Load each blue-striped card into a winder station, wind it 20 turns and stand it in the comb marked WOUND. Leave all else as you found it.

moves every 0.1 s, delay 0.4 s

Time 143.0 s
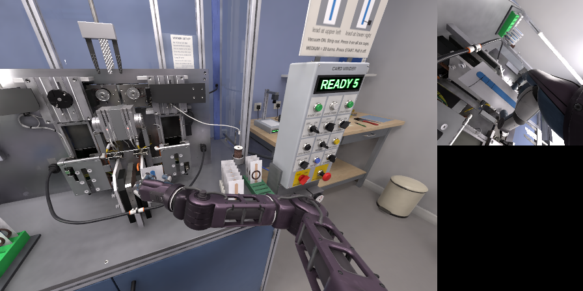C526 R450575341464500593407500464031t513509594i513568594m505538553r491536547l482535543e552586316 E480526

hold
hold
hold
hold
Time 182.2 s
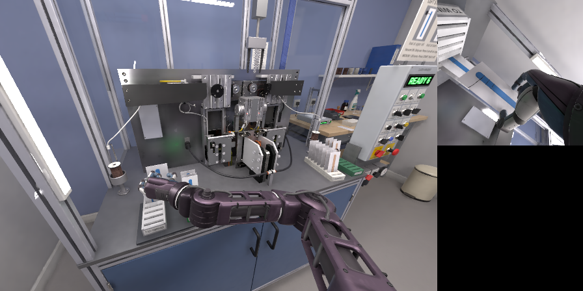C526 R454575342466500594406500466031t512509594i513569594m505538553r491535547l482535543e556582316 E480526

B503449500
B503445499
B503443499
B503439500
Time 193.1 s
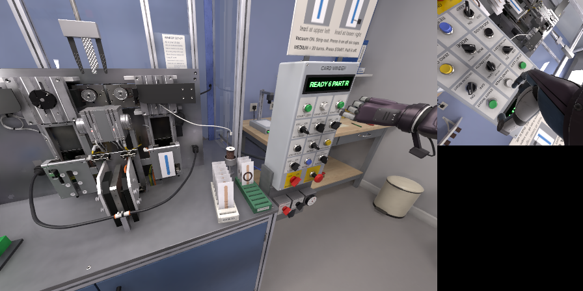C526 R607530367526500597403499526039t512504596i513575597m505537563r491534556l482533550e609564265 E480526

R499500518
R496499512
R495499509
R496499506
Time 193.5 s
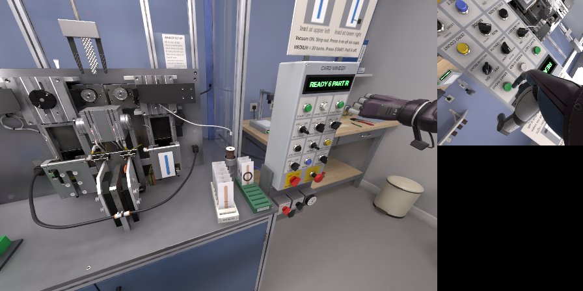C526 R615530377529500596404500529039t512504596i513575597m505537563r491534556l482533550e606561274 E480526

hold
hold
Ri499501501
hold
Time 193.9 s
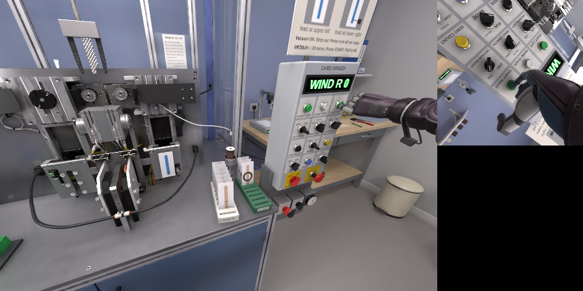C526 R614530381529500596404500529039t512504596i513574597m505537563r491534556l482533550e604559278 E480526

R499500498t500502499i499499500
R501500489t501509500i501491499m500500498r500500499l500500499
R500500478t501519498i502482496m500500497r500500497l500500498
R492499468t502525496i503476493
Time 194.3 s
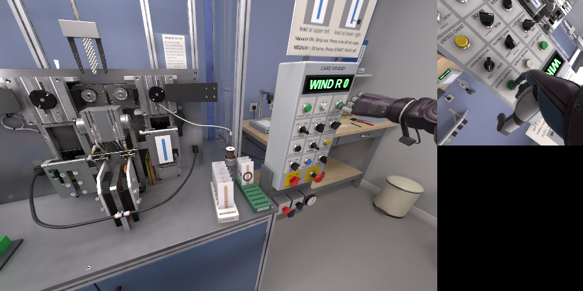C526 R614530381529500596404500529039t512504596i513574597m505537563r491534556l482533550e604559278 E480526

R479499465500498500500t499493499i499508499m500500501r500500501l500500501
R462500469500495500500t499486498r500500502
R450501476500493500500t499483500
R443502482500492500500t500493499
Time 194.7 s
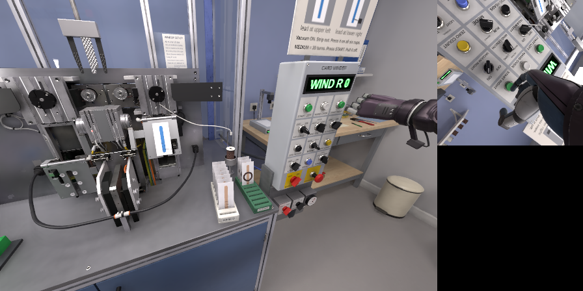C526 R613530373530500596404500530013t513521595i514556593m505537560r492534553l482533548e607562270 E480526

R442501484500492500500
R441501484499491500500
R441501483500491500500
R441502483500491500500
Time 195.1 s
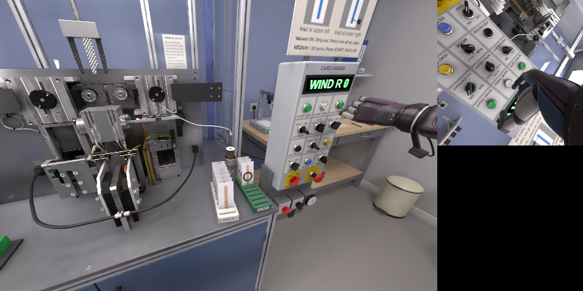C526 R596530363523499597403500523035t513507594i513572595m505537562r492534555l482533550e610565261 E480526

R441502483500491500500
R442503485500491500500
R442506487500492500500
R442509490500492500500
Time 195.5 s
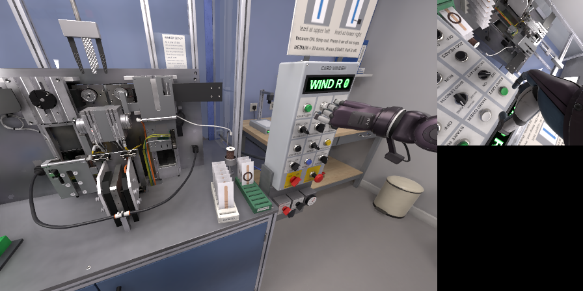C526 R573531356512500599401500512036t513506594i512572595m505537562r492534555l482533550e611564258 E480526

R443512492500492500500
R444515495500492500500
R444519497500493500500
R445522501500493500500
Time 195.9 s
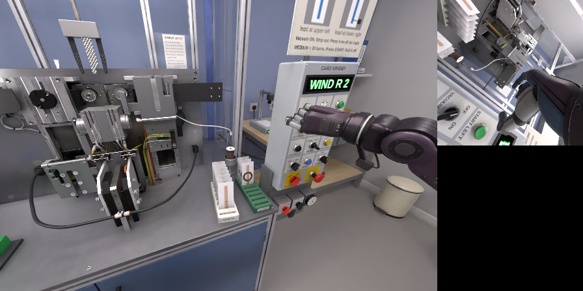C526 R550533351501500600400500501036t513506594i512572595m505537562r492534555l482533550e610562263 E480526

R445524503500493500500
R446526504500493499500
R446526504500493499500
R446526504500494500500
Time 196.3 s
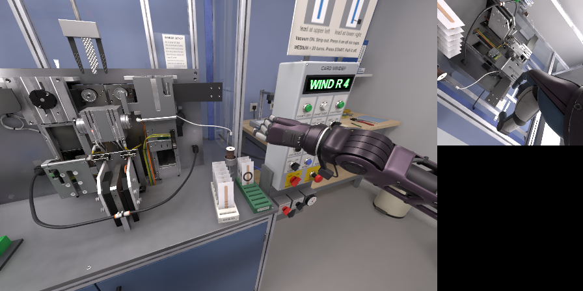C526 R529540350491499600400500491036t513506594i512572595m505537562r492534555l482533550e606561274 E480526

R446526504500494500500
R447526504500494500500
R447526504500494500500e468498534
R447526503500494500500e466497531
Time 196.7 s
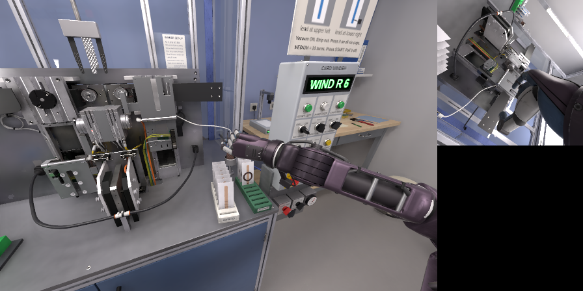C526 R507551352482500598402500482036t513506594i512572595m505537562r492534555l482533550e597563289 E480526

R447525503500493500500e463506529
R449526504500494500500e462518526
R454522504500495500500
R464517502500496500500
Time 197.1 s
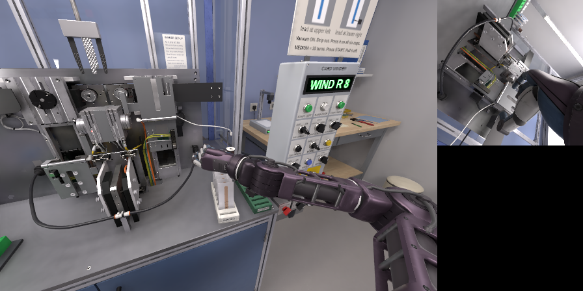C526 R486562353474500597403500474036t513506594i512572595m505537562r492534555l482533550e584566304 E480526

R476512500500497500500
R488505499
hold
hold
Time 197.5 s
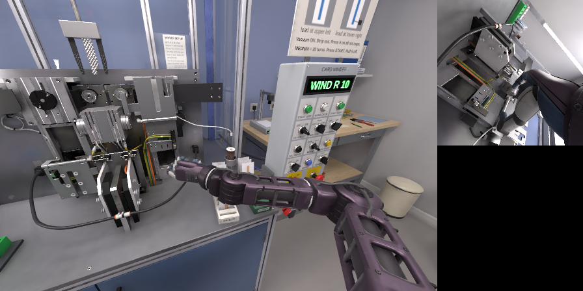C526 R467572355467500594406500467036t513506594i512572595m505537562r492534555l482533550e569572313 E480526

hold
hold
hold
hold
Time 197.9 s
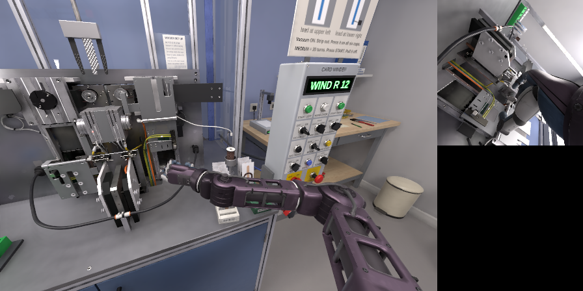C526 R464573355466500594406500466036t513506594i512572595m505537562r492534555l482533550e567574314 E480526

hold
hold
hold
hold
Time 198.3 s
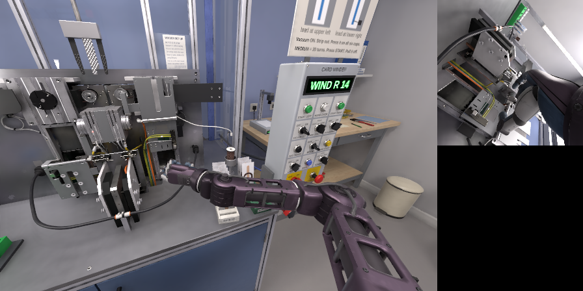C526 R464573355466500594406500466036t513506594i512572595m505537562r492534555l482533550e567574314 E480526

hold
hold
hold
hold
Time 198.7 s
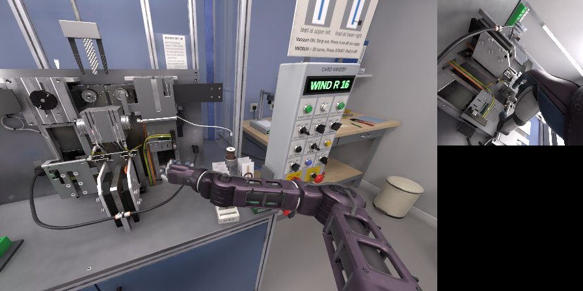C526 R464573355466500594406500466036t513506594i512572595m505537562r492534555l482533550e567574314 E480526

hold
hold
hold
hold
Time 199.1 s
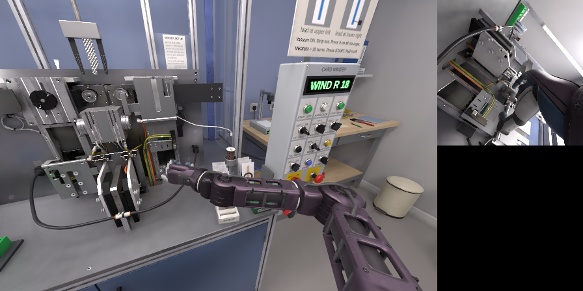C526 R464573355466500594406500466036t513506594i512572595m505537562r492534555l482533550e567574314 E480526

hold
hold
hold
hold
